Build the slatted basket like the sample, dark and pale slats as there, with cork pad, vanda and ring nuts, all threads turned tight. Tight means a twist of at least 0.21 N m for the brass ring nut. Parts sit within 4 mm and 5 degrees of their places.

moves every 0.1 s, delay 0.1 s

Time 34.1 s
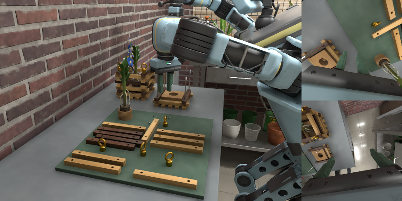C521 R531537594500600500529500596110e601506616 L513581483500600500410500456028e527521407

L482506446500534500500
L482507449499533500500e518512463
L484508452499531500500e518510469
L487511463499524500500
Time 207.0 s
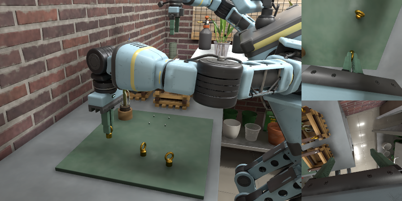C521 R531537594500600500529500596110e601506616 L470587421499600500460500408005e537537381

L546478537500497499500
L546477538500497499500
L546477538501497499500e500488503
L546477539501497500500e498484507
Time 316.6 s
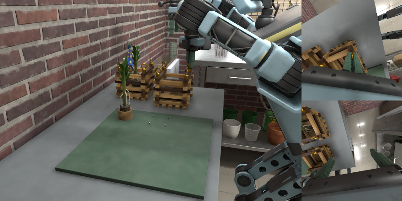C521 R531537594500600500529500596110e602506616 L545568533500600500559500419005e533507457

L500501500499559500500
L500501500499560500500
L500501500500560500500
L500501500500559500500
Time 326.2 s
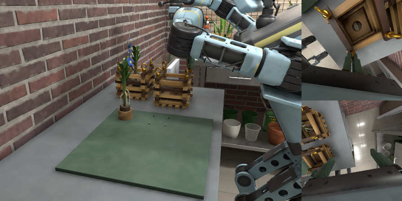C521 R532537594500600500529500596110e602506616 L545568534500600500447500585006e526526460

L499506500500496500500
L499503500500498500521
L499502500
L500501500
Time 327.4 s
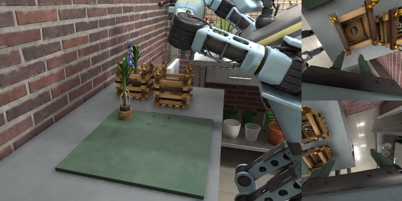C521 R531537594500600500529500596110e602506616 L540555532490599505431489571042e527519457

L474483490511478511500
L483489494508485508500
L492494497504492504500
L498498499
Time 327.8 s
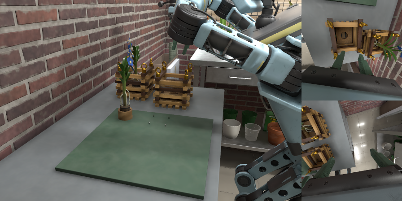C521 R531537594500600500529500596110e602506616 L531549528474596513417470547042e527513448

hold
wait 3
L500501500
hold
L500501500
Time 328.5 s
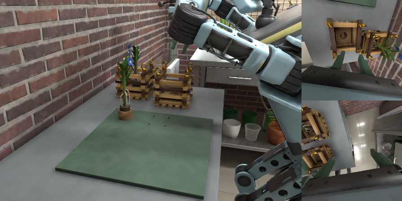C521 R531537594500600500529500596110e602506616 L530549528473595514416469545042e527513447

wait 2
B500500501
B497503511
B491508528
B485513545
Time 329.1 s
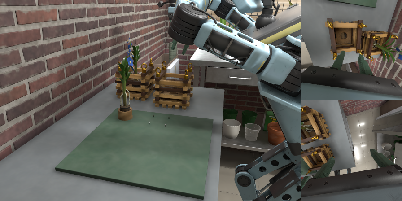C521 R530538593500600499528500596110e600506615 L530549527473595513416469544042e528513445

B482516553
B483516552
B487512540
B493506522
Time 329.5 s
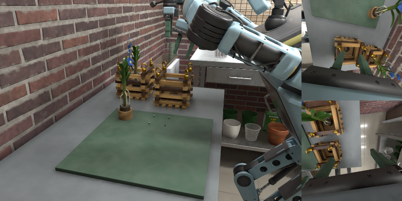C521 R521537567500600500514500599110e587506600 L531549501471595510410469531042e540513422

hold
hold
hold
hold
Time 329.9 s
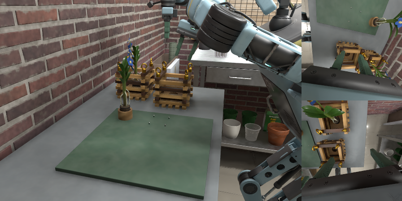C521 R519537561501600500510500599110e584506596 L531549496470595508409469528042e544513416

hold
hold
hold
L493503498503494503500
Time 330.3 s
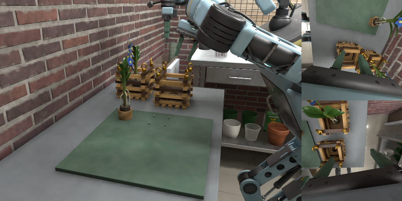C521 R519537561500600500510500599110e584506596 L531549496470595508409469528042e544513416

L484507494508486507500
L474512489514478511500
L466514487519471515500
L462516485524468516500
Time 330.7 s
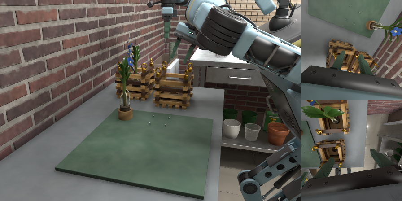C521 R519537561500600500510500599110e584506596 L525552493459591512409459506042e543515411

L460517484528468516500
L460516483531470515500
L462515482534472515500
L470514477537475515500
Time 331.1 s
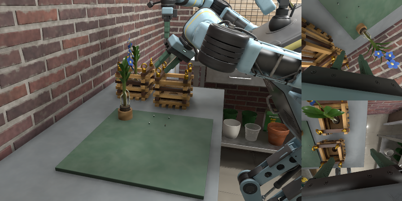C521 R519537561500600500510500599110e584506596 L508559487433571520432450447042e542525399

L478513472538478514500
L484512468537481513500
L487510469534485512500e513540466
L486508483523492508500e509511480
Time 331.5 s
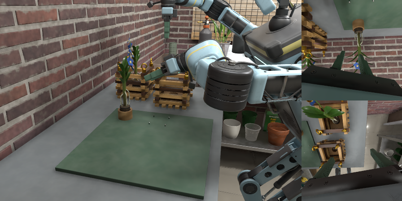C521 R519537561500600500510500599110e584506596 L497565475413543525464482408042e544544384

L483507496510497503500e502479496
L487503501e499476502
Le499490503
L500500499500500500500
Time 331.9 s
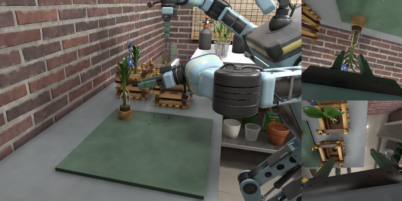C521 R519537561500600500510500599110e584506596 L491568471409531527472500404042e546542380

hold
hold
L500500501
hold
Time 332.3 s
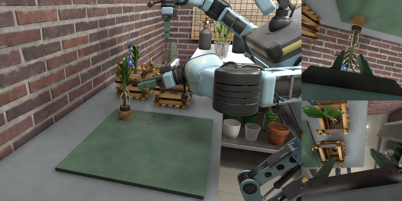C521 R519537561500600500510500599110e584506596 L491568470409531527472500404042e546542379

hold
L491504502e499490504
L482507504e497480511
L477508505e496476514
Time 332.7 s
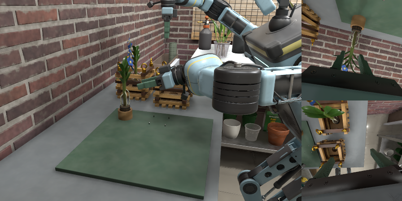C521 R519537561501600500510500599110e584506596 L490569471409531526472500404042e546540380

L477511505500500500497e496479517
L478506505e497480516
L481506504500500500497e497485516
L484506504e497491514
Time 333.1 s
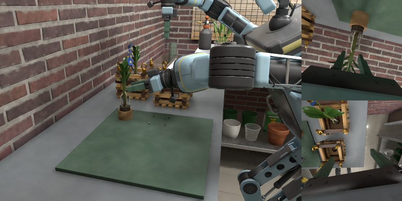C521 R519537561500600500510500599110e584506596 L480572473409530527472500404039e544531387

L486504504500500500497e498493510
L492503503
L498500501500500500497
hold
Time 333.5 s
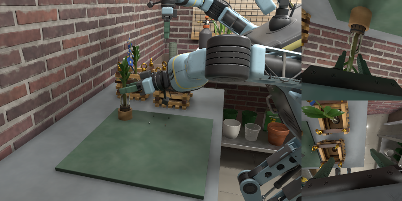C521 R519538561501600500510500599110e584506596 L474575475409531526472500404034e543528392

L500500500500500500497
hold
L500500500500500500497
hold
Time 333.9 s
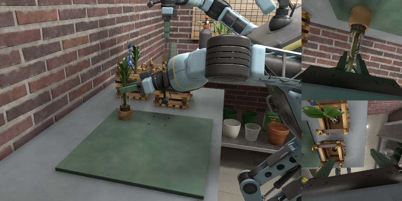C521 R519537561500600500510500599110e584506596 L474575475409531526472500404028e543528392

L500500500500500500497
L500500500
L500500500500500500497
hold
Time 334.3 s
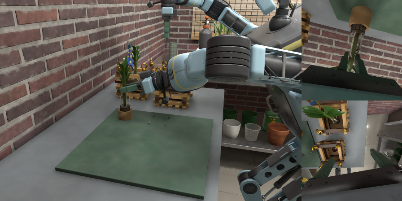C521 R519537561500600500510500599110e584506596 L474574475409531526472500404022e543528392

L500500500500500500497
hold
L500500500500500500497
hold
L500500500500500500497
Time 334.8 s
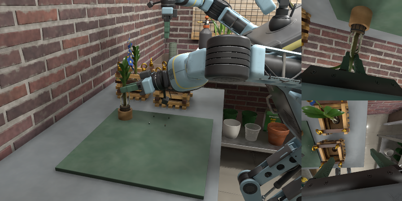C521 R519537561500600500510500599110e584506596 L474574475409531526472500404014e543528391

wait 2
L500490500
L501479500
L502470501e506480498
L504467503e507476501
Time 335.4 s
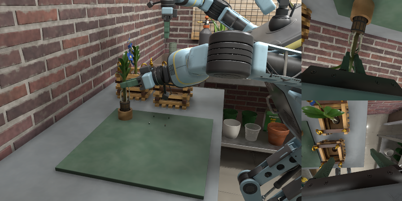C521 R519537561501600500510500599110e584506596 L474569475409531526472500404014e544526391

L513465510e507475505
L523466517
L528466522
L529467522e506477515
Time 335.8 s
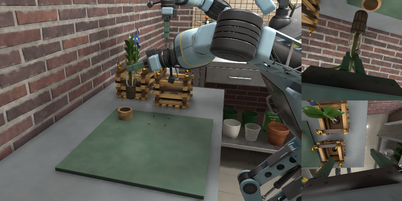C521 R519537561501600500510500599110e584506596 L481554480409531526472500404014e547515393

L529467521e508474517
L529467521e509475517
L530469523e505485517
L531472524e501492519
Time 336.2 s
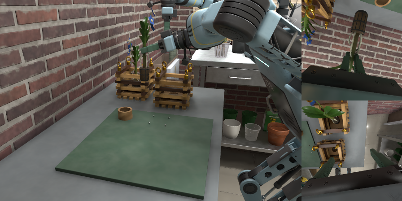C521 R519537561501600500510500599110e584506596 L494539489408531526472500404014e550505399

L533478525e501492523
L535485527e498497527
L538492529500499500500e498499532
L537499529e501496535
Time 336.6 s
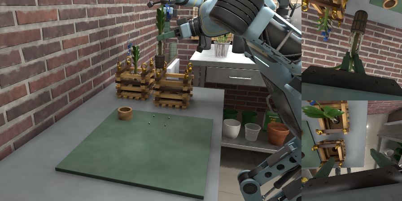C521 R519537561501600500510500599110e584506596 L509531501409531526473500404014e550502409

L538505529e504494538
L537509528e506495539
L537513528e507498540
L534515526e508501539
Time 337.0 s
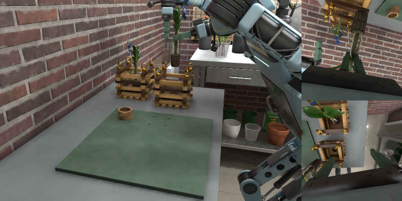C521 R519537561501600500510500599110e584506596 L526533513408531525473500404014e552500426

L523517518
L511518508
L504512502
L501505500
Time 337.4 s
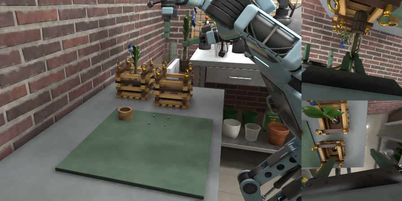C521 R519537561501600500510500599110e584506596 L534541520408531525473500404014e554501438

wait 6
L500499500
hold
hold
hold
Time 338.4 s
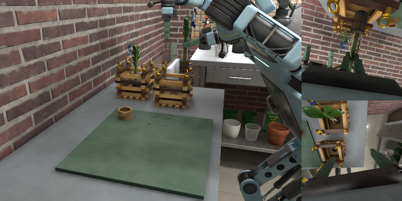C521 R519537561500600500510500599110e584506596 L534541520408531525473500404014e553502439

L490500503
L480501507
L477508508
L479516508
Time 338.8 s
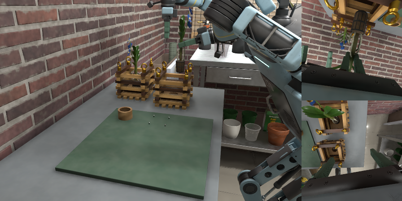C521 R519537561500600500510500599110e584506596 L529541522408531525473500404014e553503438

L488527505
L496534501e495514508
L500537500e496515510
L500537500
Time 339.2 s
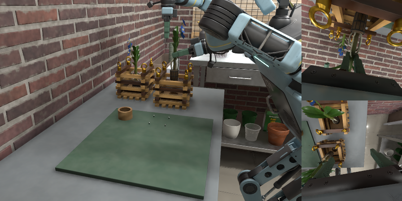C521 R519537561500600500510500599110e584506596 L524554523408531525473500404014e550509441

L500533500e492523506
L500527500e494522507
L501521500e495519505
L501514500e495515501
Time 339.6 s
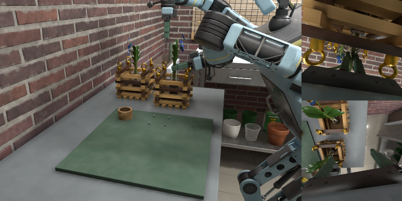C521 R519537561501600500510500599110e584506596 L524567523408531525473500404014e547518444

L500507500
L499502499
hold
hold
L500505501
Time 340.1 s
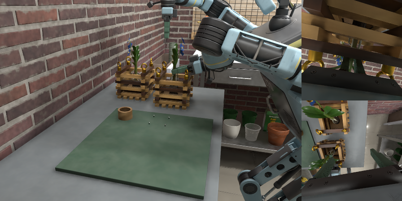C521 R519537561500600500510500599110e584506596 L524570523408531525473500404014e546522445

L500510501
L500512500
L500510500
L500506500
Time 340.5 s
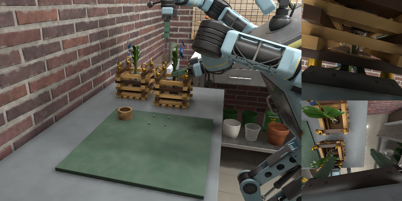C521 R519537561501600500510500599110e584506596 L524574523408531525473500404014e546524446

hold
hold
hold
L500502501
L500500501499500499519
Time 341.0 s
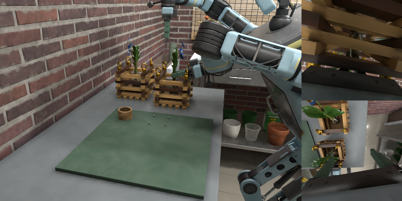C521 R519537561500600500510500599110e584506596 L524574523408530525474500404014e546525446

hold
hold
hold
L502499499
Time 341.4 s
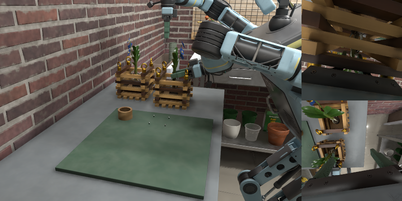C521 R519537561501600500510500599110e584506596 L524574524408531525474499404033e546525446

L509496498
L516492496e500498499
L522487494496502497500e500495496
L524483492490503493500e504480494
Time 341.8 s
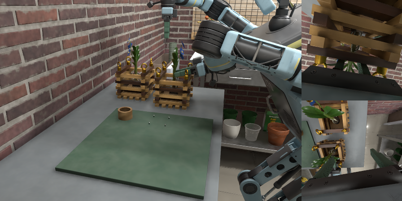C521 R519537561501600500510500599110e584506596 L528573523408531525473500404033e546524446

L524478491480507487500e506469488
L526476490473511482500e506469483
L529481489471515479500
L533491488472517478500
